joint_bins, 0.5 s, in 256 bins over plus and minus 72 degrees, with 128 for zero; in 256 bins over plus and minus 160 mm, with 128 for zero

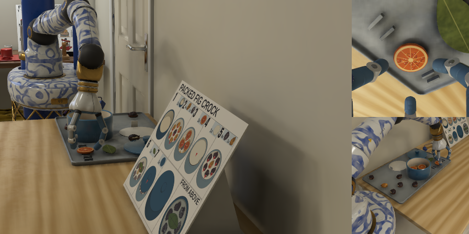R joints -20 67 -26 53 15 53 -19, 725 53 840, 20 -16 -97, 92 38 12, 68, tips 0 -42 147, 37 21 147, -37 21 147. Torso joints 527. Base. Camera 2337 -142 1341, -93 27 -25, 28 96 1

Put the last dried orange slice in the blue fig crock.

128 130 128 128 128 126 128 116 128 131 128 126 127 128 130 127 128 128 128 128 128
